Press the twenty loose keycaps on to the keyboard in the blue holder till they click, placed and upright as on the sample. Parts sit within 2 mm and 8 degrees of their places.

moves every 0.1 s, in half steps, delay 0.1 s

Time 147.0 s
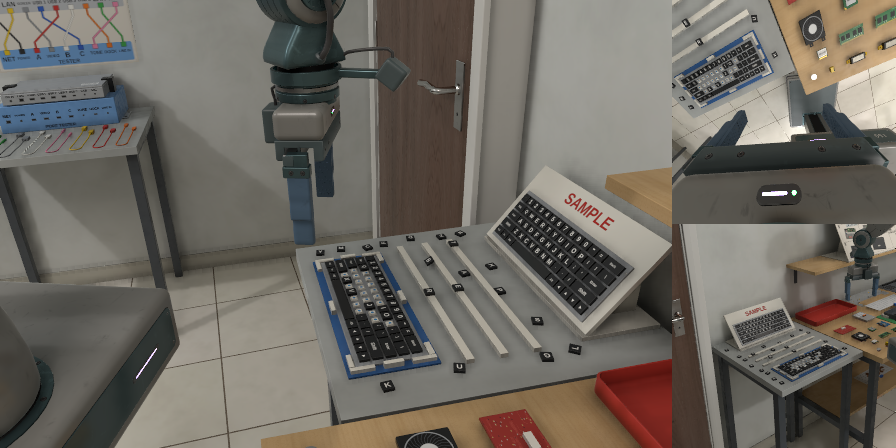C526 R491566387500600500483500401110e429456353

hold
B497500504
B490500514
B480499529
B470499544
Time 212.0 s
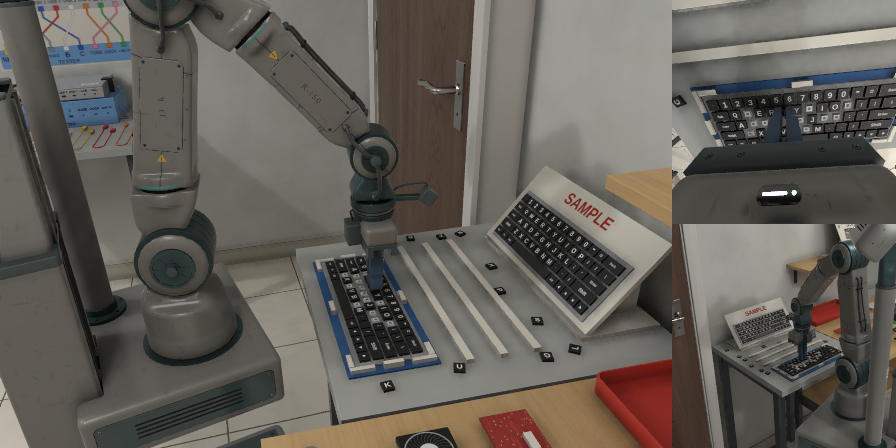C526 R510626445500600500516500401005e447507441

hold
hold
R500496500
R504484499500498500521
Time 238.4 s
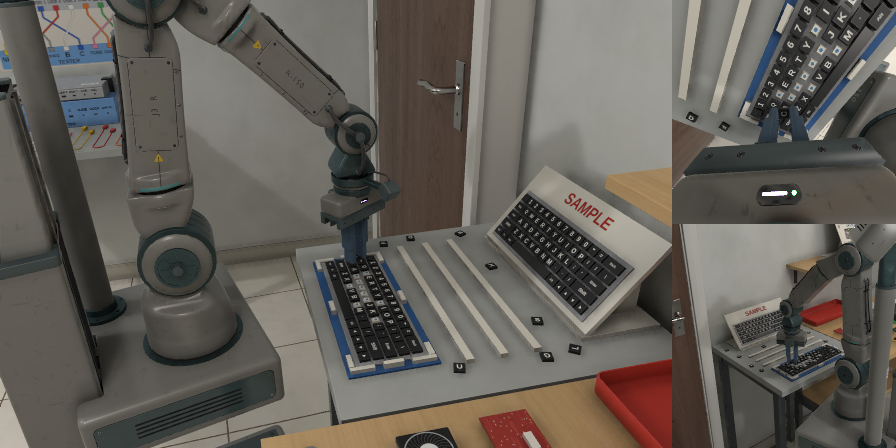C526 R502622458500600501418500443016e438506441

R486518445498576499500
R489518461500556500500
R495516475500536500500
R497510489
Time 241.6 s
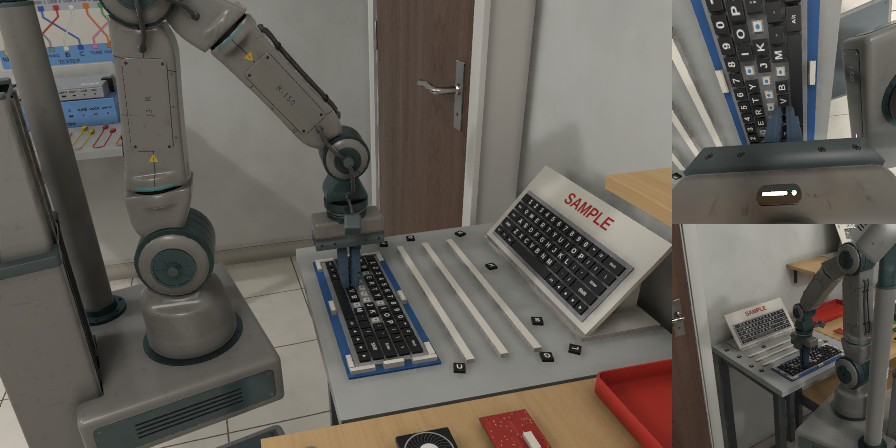C526 R500627449500600500401500483005e439506441

R498496499
R501484503500500500521
R514474521500502500500
R530474543500506500500
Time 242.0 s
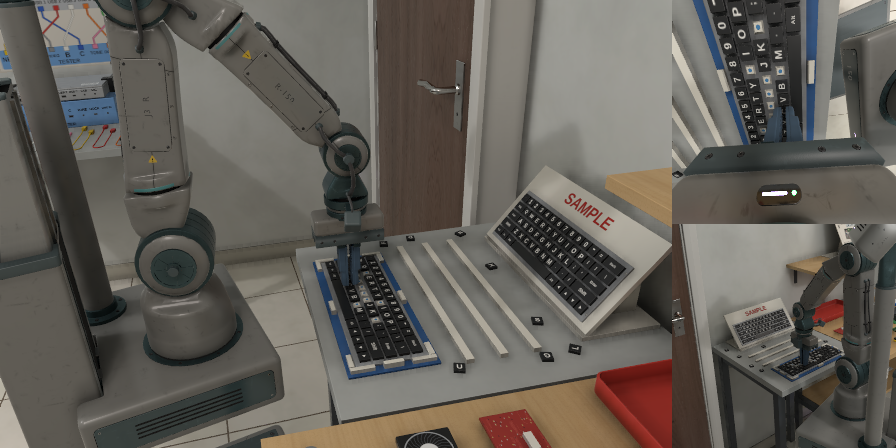C526 R500625450500600500401500483020e437506441

R548480568500508500500
R559484584500510500500
R567490593500510500500
R568494595502510501500
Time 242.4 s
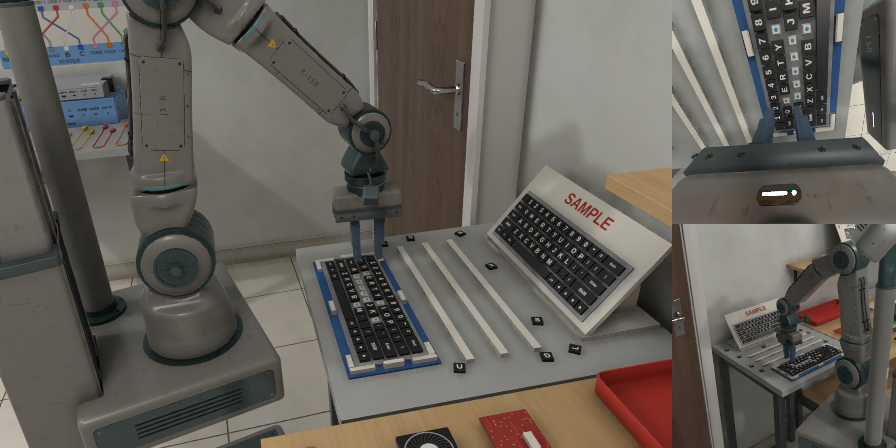C526 R512621466499600499400499490026e447507445

R566500595502510501500
R567504593501510498500e579522529
R563512587501510498500
R557516579503510499500
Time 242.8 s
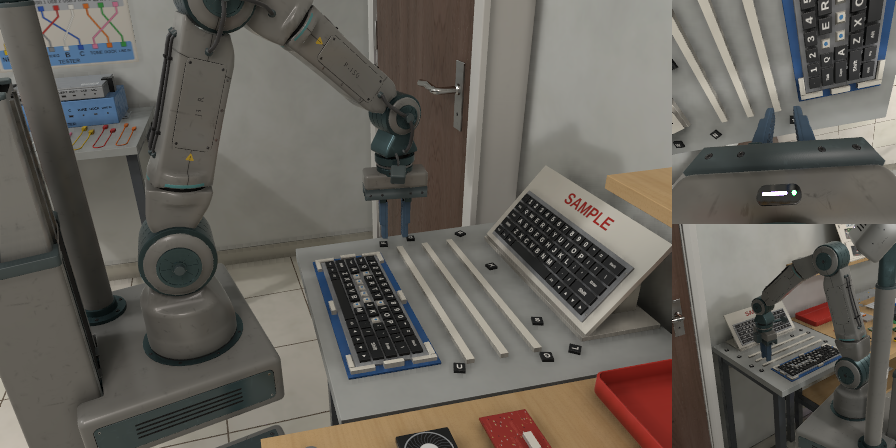C526 R526622485500600499400500497026e463511451

R540520559
R526520536500504500500
R512512514
hold
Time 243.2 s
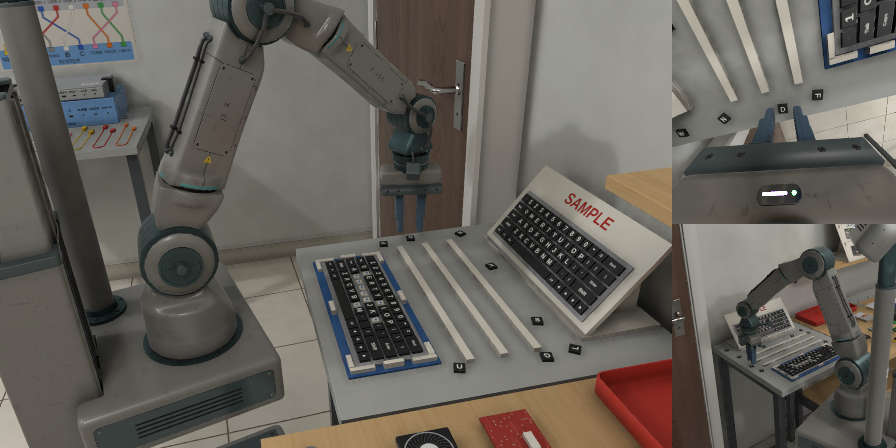C526 R532626493499600499400499501026e472515456

hold
hold
hold
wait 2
R501514498501498498500
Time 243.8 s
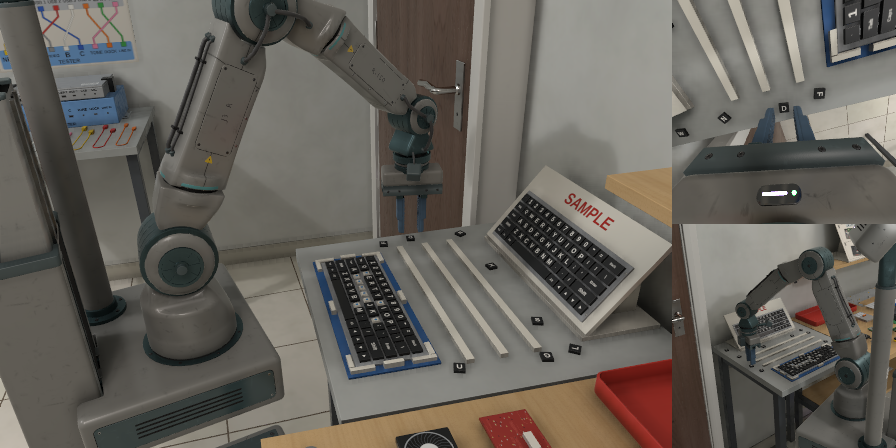C526 R532626493499600500400499501026e472515456

R501524498
R502524501
R502516501
hold
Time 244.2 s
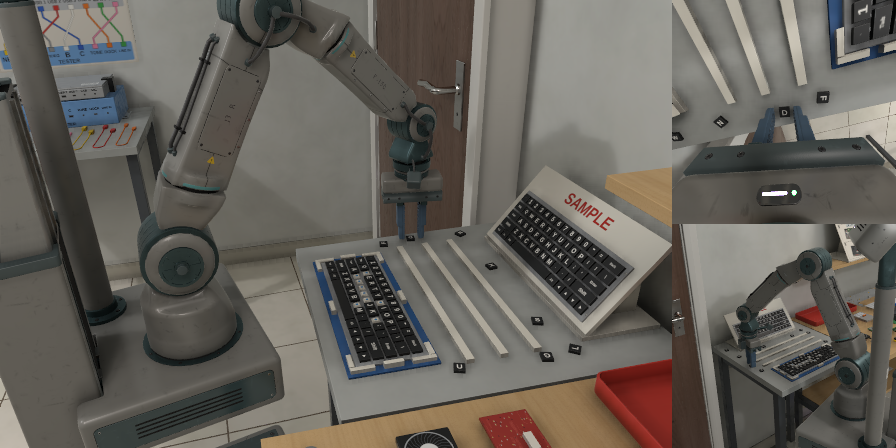C526 R532629493500600500400500500026e473516456

hold
hold
R498500499500500500486
hold
hold
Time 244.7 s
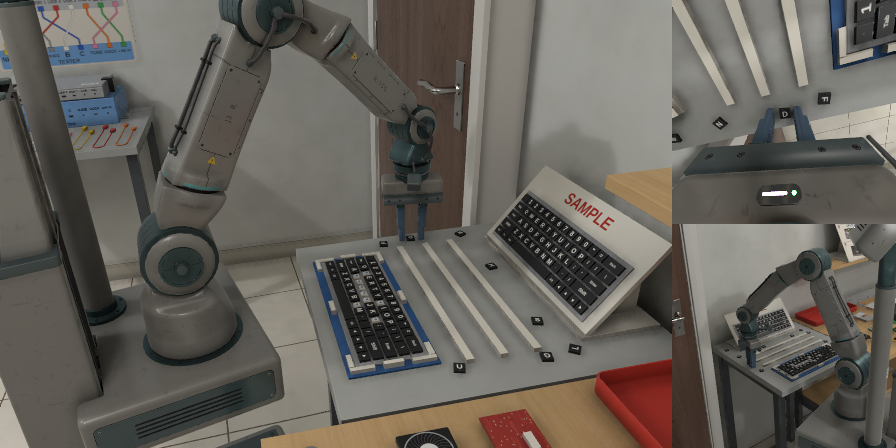C526 R532630493500600500400500500015e474516457

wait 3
R500484500
R499470497500496500500
R490462484500480500500
R479468468500462500500
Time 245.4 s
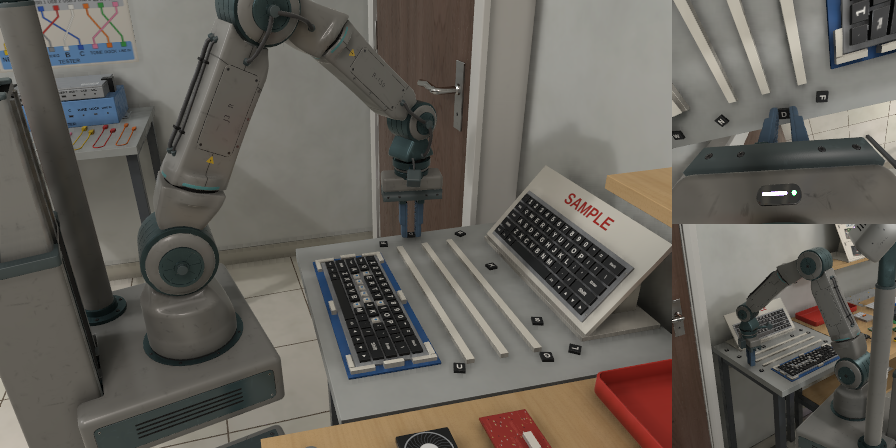C526 R532627493500600500400500499015e472515456

R466474449500440500500
R457480436500422500500
R454486429500414500500
R452492428497414501500
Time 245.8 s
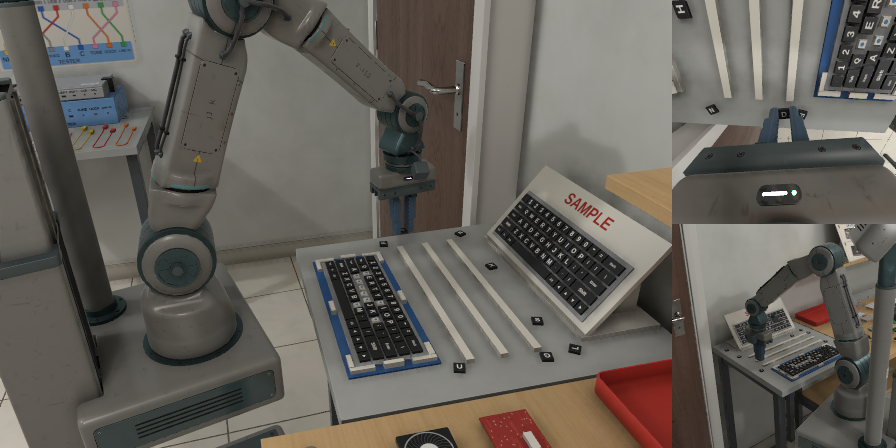C526 R524621482501600501411501454015e460510448

R452498428497414501500
R454502429497412501500
R454506429500412500500
R453510430500414500500
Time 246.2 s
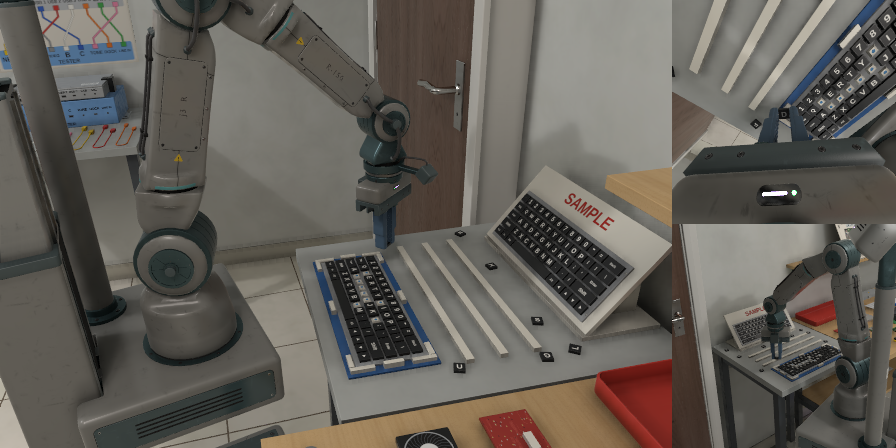C526 R515621468500600500453500412015e449507444

R454514433498418499500
R459518439497426501500
R470522455497444501500
R482520471500464500500
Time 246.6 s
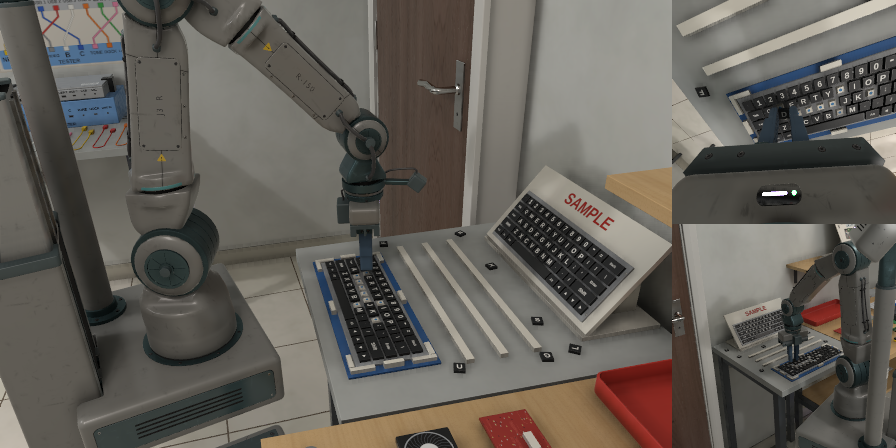C526 R507624456500600500500500400015e442506442

R492512487500484500500
hold
hold
hold
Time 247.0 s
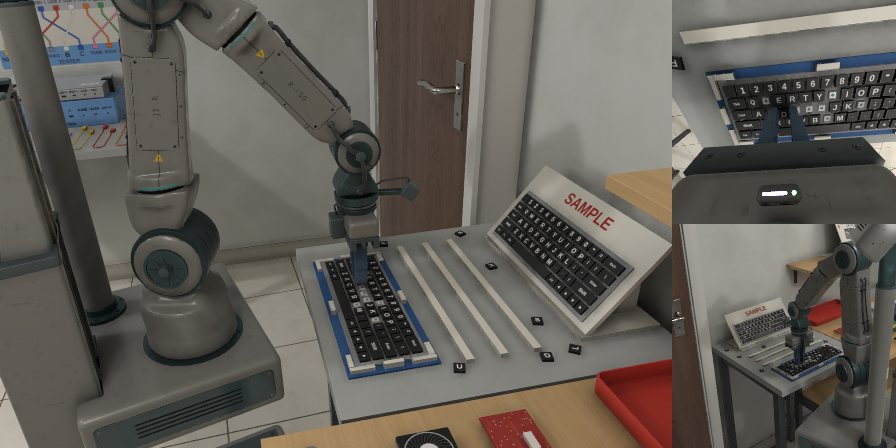C526 R504626452500600500516500401015e442506442

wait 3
R499504502
R499508502
hold
R500502500500498500510
